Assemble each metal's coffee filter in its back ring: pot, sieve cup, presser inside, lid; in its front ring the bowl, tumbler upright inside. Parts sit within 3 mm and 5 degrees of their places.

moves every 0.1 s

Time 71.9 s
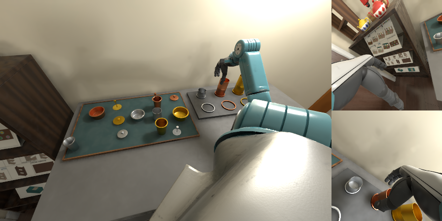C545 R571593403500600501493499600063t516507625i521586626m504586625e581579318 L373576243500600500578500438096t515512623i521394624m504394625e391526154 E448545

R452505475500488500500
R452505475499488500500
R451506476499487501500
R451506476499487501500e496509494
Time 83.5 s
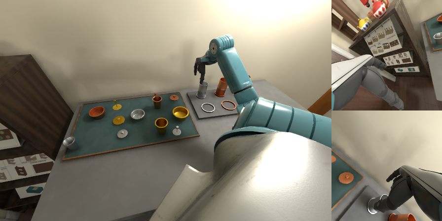C545 R541591403500600500480500598045t515506625i515589625m506544574e575579323 L373576243500600500578500438096t515512623i521394624m504394625e391526154 E448545

R443505490500492500500t500512500i500488500
R442506490500491500500t500510500i500489500
R442506490500491501500t500509500i500488500
R443506490500491501500t500498500i500498500
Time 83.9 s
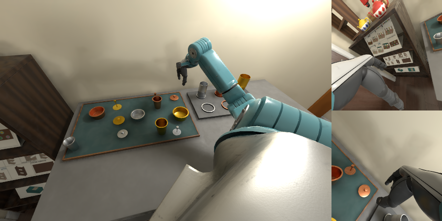C545 R518593399501600500469500595025t515519625i515575626m506544574e568578328 L373576243500600500578500438096t515512623i521394624m504394625e391526154 E448545

R442506489500490501500t500505499i500493499m500500499
R442506489500490501500t500502500i500497500m500499500
R442505490500490501500t500505500
R442505490500490501500t500503500i500498500
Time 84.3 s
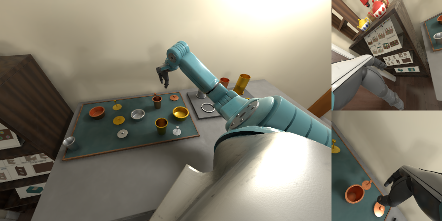C545 R494595394501600500456500590019t515522625i516570626m506543574e556579332 L373576243500600500578500438096t515512623i521394624m504394625e391526154 E448545

R442506490500489500500t501509498i501490498m500500498
R443506490500490500500t500501500i500499500m500501500
R443506490500490501500i499502500
R443506490500490501500
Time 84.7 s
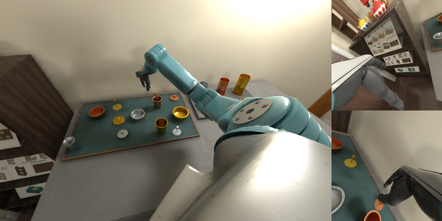C545 R470598390501600500443500582014t516526624i516567625m506544574e539579335 L373576243500600500578500438096t515512623i521394624m504394625e391526154 E448545

R442506489500491501500
R442505489500491500500
R444505489500492500500
R446505490501492501500
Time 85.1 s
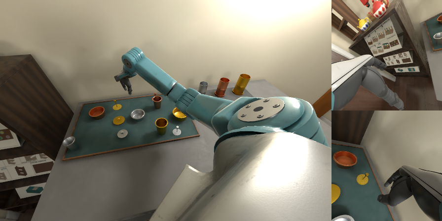C545 R449600386501600499434501575017t515525625i515569625m506544574e520577334 L373576243500600500578500438096t515512623i521394624m504394625e391526154 E448545

R452508492501494501500
R462512494500495501500
R475515496500497500500
R489515498
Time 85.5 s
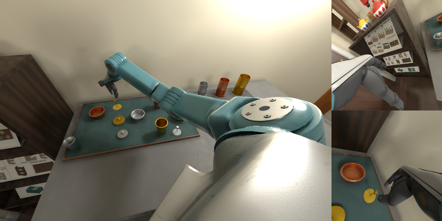C545 R430604383501600499428501569017t515525625i515569625m506544574e507574331 L373576243500600500578500438096t515512623i521394624m504394625e391526154 E448545

R497511499
R501507500500500501500
hold
hold
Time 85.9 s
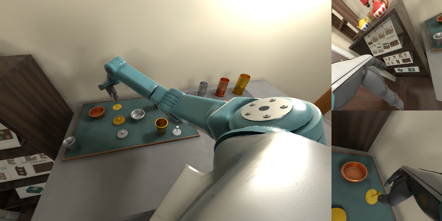C545 R429608383500600500428500569017t515525625i515569625m506544574e507575330 L373576243500600500578500438096t515512623i521394624m504394625e391526154 E448545

R500500500
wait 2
R500504500t500506500i500496500
R500508500
R500511500t500506500i500496500
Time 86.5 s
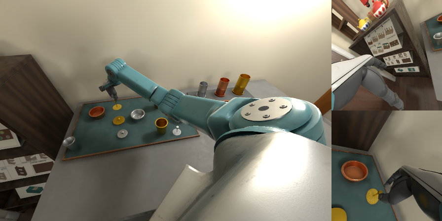C545 R429610383500600500428500569011t515529625i515566625m506544574e507575330 L373576243500600500578500438096t515512623i521394624m504394625e391526154 E448545

R500511500t500505500i500496500
R500509500t500505500i500496500
R500507500t499505500i500496500
R500504500t499505500i500495500
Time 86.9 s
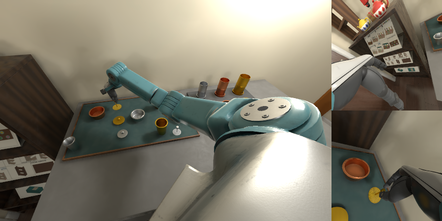C545 R429613383500600500428500569003t515535625i515562625m506544574e507577329 L373576243500600500578500438096t515512623i521394624m504394625e391526154 E448545

Rt500505500
Rt500505500i500495500
Rt500503499i500498499
Rt501507497i501493498m500500498
Rt502511495i502489496m500500497
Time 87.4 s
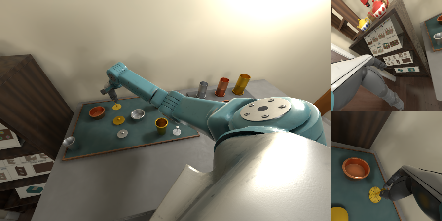C545 R429613383500600500428500569000t515537625i516560625m506544574e507577329 L373576243500600500578500438096t515512623i521394624m504394625e391526154 E448545

Rt502512495
Rt501512496i502488496m500500497
Rm500500497
Rm500500497
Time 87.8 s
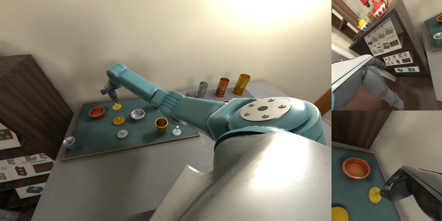C545 R429613383500600500428500569000t515538624i516559625m506544570e507577329 L373576243500600500578500438096t515512623i521394624m504394625e391526154 E448545

R500497500i502489496m500500497
R500493500
R500488500m500500497
R500484500
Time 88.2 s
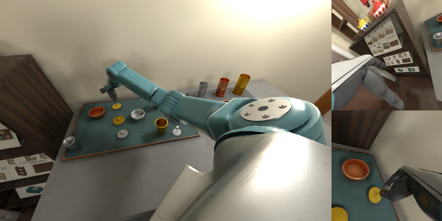C545 R429612383500600500428500569000t515538624i516559625m506544567e507576330 L373576243500600500578500438096t515512623i521394624m504394625e391526154 E448545

R500483500m500500497
R500486500
R500493500m500501497
R500497500
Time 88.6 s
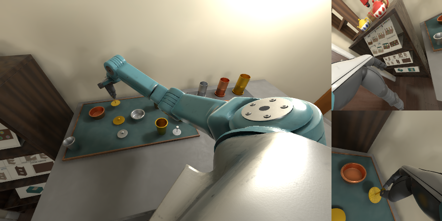C545 R429606383500600500428500569000t515538624i516559625m507545564e507574331 L373576243500600500578500438096t515512623i521394624m504394625e391526154 E448545

hold
hold
hold
R501492500
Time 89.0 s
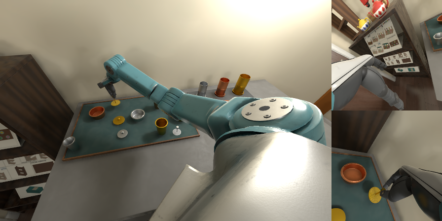C545 R429605383500600500428500569000t515538624i516559625m507545562e507574331 L373576243500600500578500438096t515512623i521394624m504394625e391526154 E448545

R504484500500501500500
R513476502501503500500
R524474504500505500500
R539478507500507500500
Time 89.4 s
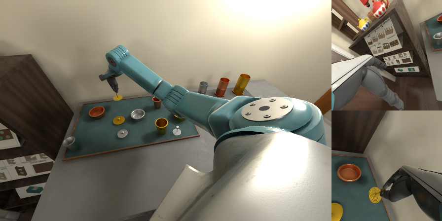C545 R436596384500600500431500573000t515538624i516559625m507545562e510573333 L373576243500600500578500438096t515512623i521394624m504394625e391526154 E448545

R549484509500508500500
R555490510500508500500
R556492510500508500500
R557494509499509499500
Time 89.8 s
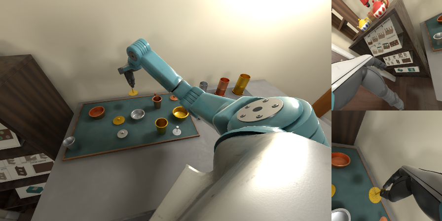C545 R458591388499600501440499580000t515538624i516559625m507545562e526577336 L373576243500600500578500438096t515512623i521394624m504394625e391526154 E448545

R557495510499510499500
R557495510500510500500
R557494510500510500500
R557494510500510499500
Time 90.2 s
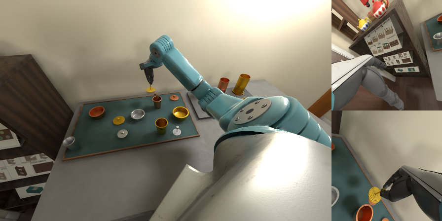C545 R482589392499600501452499588000t515538624i516559625m507545562e544578335 L373576243500600500578500438096t515512623i521394624m504394625e391526154 E448545

R556494510500510499500
R556494510500511500500
R556494510500511500500
R557494510500511499500
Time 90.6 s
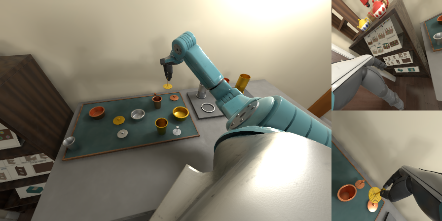C545 R505586396499600502466498594000t515538624i516559625m507545562e559577333 L373576243500600500578500438096t515512623i521394624m504394625e391526154 E448545

R556494509500511499500
R556494509500511499500
R556494510500511499500
R556494510500511499500
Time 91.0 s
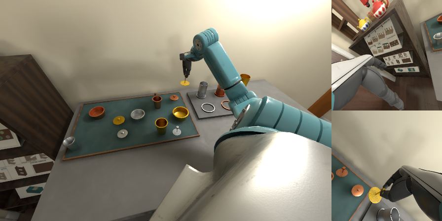C545 R529584400500600502481498598000t515538624i516559625m507545562e569576328 L373576243500600500578500438096t515512623i521394624m504394625e391526154 E448545

R556494510500511499500
R557494510500511500500
R556494510500511500500
R556495510500511499500
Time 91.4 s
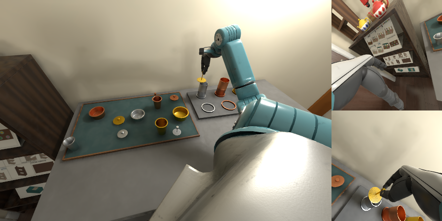C545 R552581404499600502497498600000t515538624i516559625m507545562e574576325 L373576243500600500578500438096t515512623i521394624m504394625e391526154 E448545

R556494510500511499500
R556494510500510499500
R556494509501510499500
R556494509501510499500
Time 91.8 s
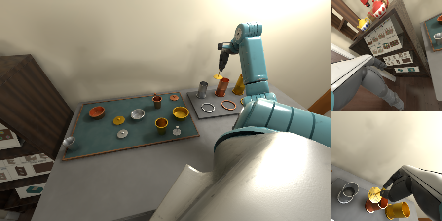C545 R576579408500600502512498599000t515538624i516559625m507545562e578573324 L373576243500600500578500438096t515512623i521394624m504394625e391526154 E448545

R556494510500509499500
R556494510500509499500
R556494510501509499500
R555494510501508499500t502511496
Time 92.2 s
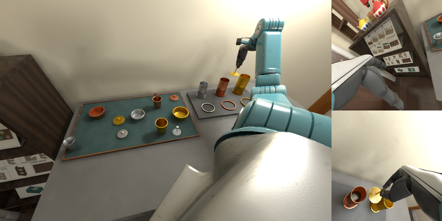C545 R596577411500600502523498597000t515538624i516559625m507545562e581566326 L373576243500600500578500438096t515512623i521394624m504394625e391526154 E448545

R551495509500507499500
R542500508500506499500
R532506506501505499500
R518511503
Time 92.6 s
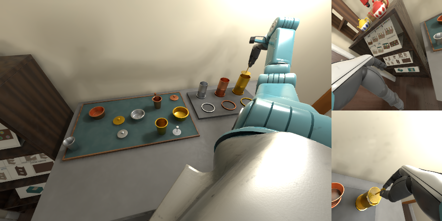C545 R614577414500600502531498595000t516538624i516559625m507545562e583557329 L373576243500600500578500438096t515512623i521394624m504394625e391526154 E448545

R507512502
R501509501
hold
R500500500
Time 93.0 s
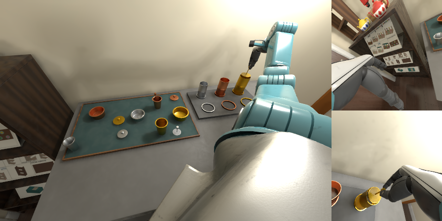C545 R616580414501600503531497595000t516538624i516559625m507545562e583558328 L373576243500600500578500438096t515512623i521394624m504394625e391526154 E448545

hold
hold
R500503500
R501505500
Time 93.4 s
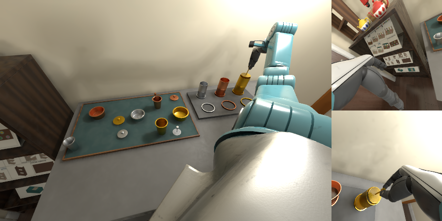C545 R616581414501600503531497595000t516538624i516559625m507545562e583558328 L373576243500600500578500438096t515512623i521394624m504394625e391526154 E448545

R501508500
R500511500
R500514500
R500515500
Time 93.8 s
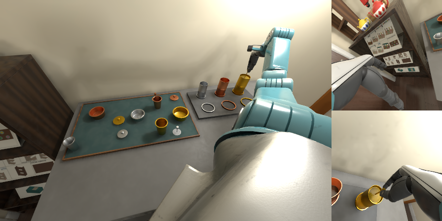C545 R616586414501600503532497595000t516538624i516559625m507545562e583560328 L373576243500600500578500438096t515512623i521394624m504394625e391526154 E448545

R500518500
R500520500
R500518500
R500515500
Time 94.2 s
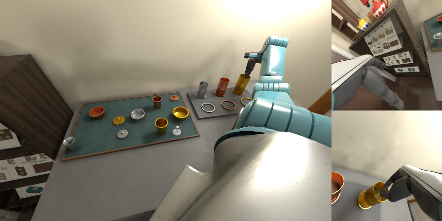C545 R616593414501600503532497595000t516538624i516559625m507545562e582564327 L373576243500600500578500438096t515512623i521394624m504394625e391526154 E448545

R500511500
R500508500
R500505500
hold
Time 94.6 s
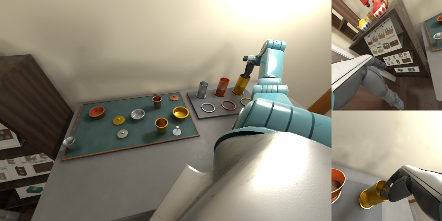C545 R616596415501600503531497595000t516538624i516559625m507545562e581566326 L373576243500600500578500438096t515512623i521394624m504394625e391526154 E448545

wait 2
R500501500500498500500t501508498i501491497
R500501500500497500500t500503499i500497499
Rt500499500i500501500
R500501500500499500500t500499500i500501500
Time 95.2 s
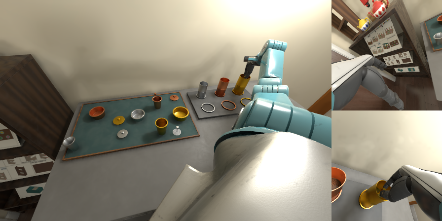C545 R616596415501600503529497596001t516537624i516560625m507545562e582565326 L373576243500600500578500438096t515512623i521394624m504394625e391526154 E448545

Rt500498500i500502500
Ri500501500
hold
R500498500
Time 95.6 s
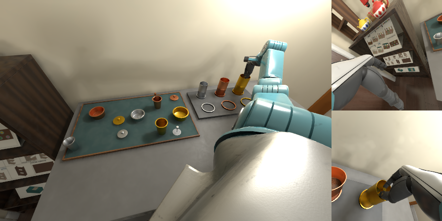C545 R616596414501600503529497596004t515535624i516562625m507545562e582565326 L373576243500600500578500438096t515512623i521394624m504394625e391526154 E448545

R500495500
R500490500
R500483500t500498500m500500502
R500477500m500497504
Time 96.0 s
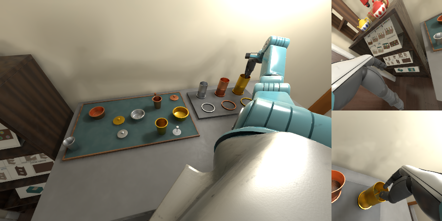C545 R616591414501600503529497596004t515534624i516562625m507545563e582564327 L373576243500600500578500438096t515512623i521394624m504394625e391526154 E448545

R500477500t500498500m500499505
R500482500m500499508
R500489500
Rm500500505
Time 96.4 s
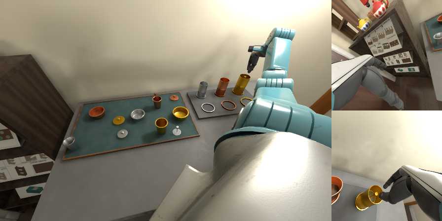C545 R616585414501600503529497596005t515532624i516562625m507543571e583560328 L373576243500600500578500438096t515512623i521394624m504394625e391526154 E448545

hold
Rm500500502
hold
R497498500499499500500t500493500i499506500e503497499
R492493500t500492500i499508500
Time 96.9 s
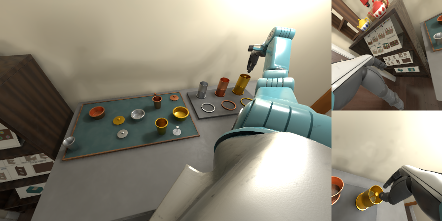C545 R616584414501600502528498596009t515530624i516564625m507543574e583560328 L373576243500600500578500438096t515512623i521394624m504394625e391526154 E448545

R483493498500498500500
R470497497500496500500
R458504495500494500500i500501500
R450507495500493501500
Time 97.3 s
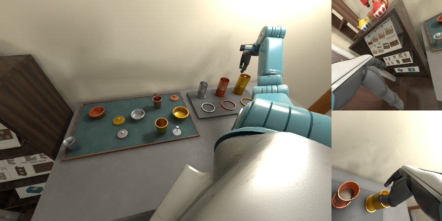C545 R602584413502600503522497598016t515525624i515569625m507543574e582566326 L373576243500600500578500438096t515512623i521394624m504394625e391526154 E448545

R446510494499492501500
R444510494499491501500
R443510494499491501500
R443509494499490501500
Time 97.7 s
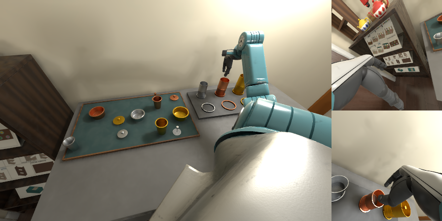C545 R582587411501600502512498599016t515525624i515569625m507543574e578574323 L373576243500600500578500438096t515512623i521394624m504394625e391526154 E448545

R443509494499490501500
R443510494500490501500
R443510494500490501500
R444509494499489500500
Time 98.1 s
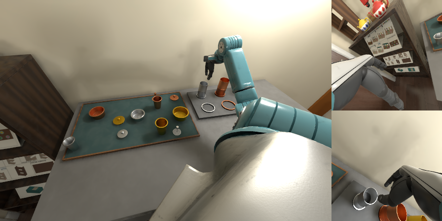C545 R555591408501600502495498600016t515525624i515569625m507543574e574579323 L373576243500600500578500438096t515512623i521394624m504394625e391526154 E448545

R444509494499489500500
R444510495499489501500
R444510495500490501500
R444509494500490501500
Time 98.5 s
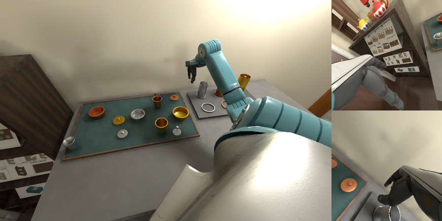C545 R532596406501600501481499598016t515525624i515569625m507543574e568581326 L373576243500600500578500438096t515512623i521394624m504394625e391526154 E448545

R444509494500490501500
R444509494499490501500
R444509494499490501500
R444509494500491501500
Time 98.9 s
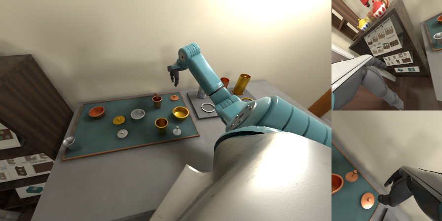C545 R508599404500600500467500594016t515525624i515569625m507543574e558582329 L374576243500600500578500438096t515512623i521394624m504394625e391526154 E448545

R445509494500492501500
R447509495500492500500
R454511495500493500500
R464514496500495501500
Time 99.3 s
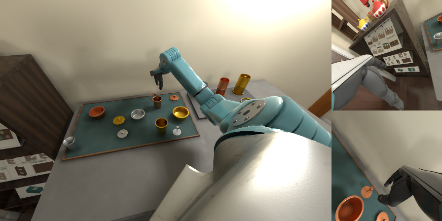C545 R488604401501600500457501590016t515525624i515569625m507543574e546583332 L373576243500600500578500438096t515512623i521394624m504394625e391526154 E448545

R477515497500497501500
R490515499
R497511500
R500506500
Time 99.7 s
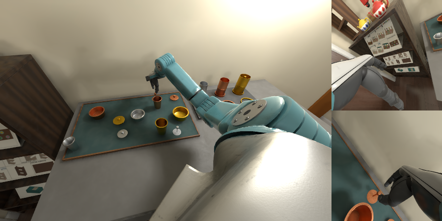C545 R483609401500600500456500590016t515525624i515569625m507543574e542585331 L374576243500600500578500438096t515512623i521394624m504394625e391526154 E448545

hold
hold
hold
R501504501t500505500i500495500
R501508500
